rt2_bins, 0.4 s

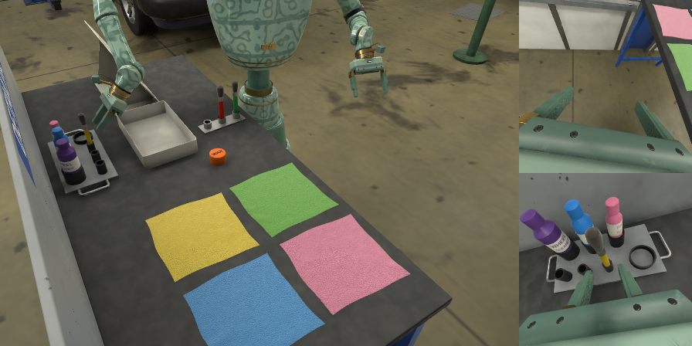R 284 -652 119, 22 -68 -70, -96 -29 -2, 44. L 382 328 158, 64 0 -77, 0 -100 0, 110. Base. Camera 1547 -421 885, -73 20 -65, 26 96 0

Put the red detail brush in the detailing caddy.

0 121 169 135 128 128 171 153 128 128 128 128 128 128 0 128 128 128
